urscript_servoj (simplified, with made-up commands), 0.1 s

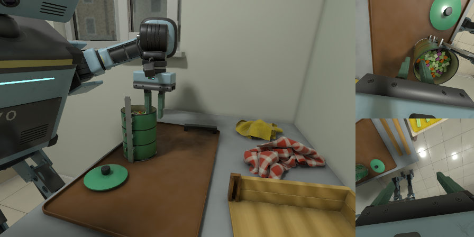R joints 15 138 46 101 138 -96 42, 418 -272 343, 0 0 -100, 0 -100 0, 110. L joints 148 41 -104 108 -70 87 -15, 481 179 150, -1 -1 -100, -98 -18 1, 26. Torso joints 320. Base. Camera 774 -280 324, -40 85 -33, 90 44 3
right: servoj([0.2649, 2.4090, 0.8083, 1.7705, 2.4163, -1.6768, 0.7255])
right: rq_move(0)
left: servoj([2.5900, 0.7088, -1.8133, 1.8920, -1.2259, 1.5184, -0.2541])
left: rq_move(195)
set_torso([0.320])
set_base([0.000, 0.000, 0.0000])

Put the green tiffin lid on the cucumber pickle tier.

left: servoj([2.6190, 0.7018, -1.7873, 1.8665, -1.1906, 1.5597, -0.2550])
set_base([0.000, 0.000, -0.0001])
